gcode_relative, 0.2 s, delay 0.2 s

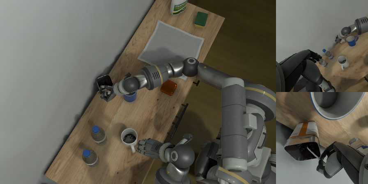R 893 50 121, 98 15 -13, -19 44 -88, 0, tips 15 32 91, 17 42 91, 6 38 53, -9 36 47, -18 35 43. L 502 240 390, 0 0 -100, -100 0 0, 81, tips 13 10 103, 18 -89 104, 3 -90 105, -11 -90 102, -24 -88 86. Camera 453 461 1470, 18 -34 -92, -88 -47 0

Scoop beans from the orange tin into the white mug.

T1 G91 G1 X-0.3 Y4.1 Z-0.3 A-5.7 B-0.5 C-0.5 S0.1
